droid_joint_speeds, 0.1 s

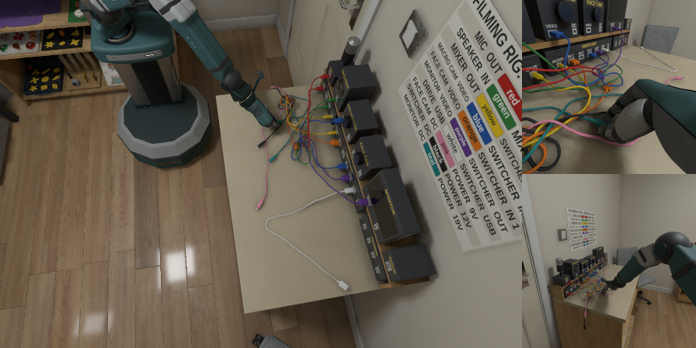R joints -48 46 92 -7 49, 504 548 19, -10 56 -82, 98 20 1, 0, tips 13 38 124, 16 58 126, 7 44 64. Torso joints 506. Base. Camera 1091 352 996, -37 10 -92, 17 98 4

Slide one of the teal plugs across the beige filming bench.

[0.03, 0.09, 0.15, -0.65, 0.58, 1.00, 0.000, 0.000, 0.000, 0.000, 0.000, 0.000, 0.000, 0.000, 0.000, 0.000, 0.000, 0.000, 0.00]
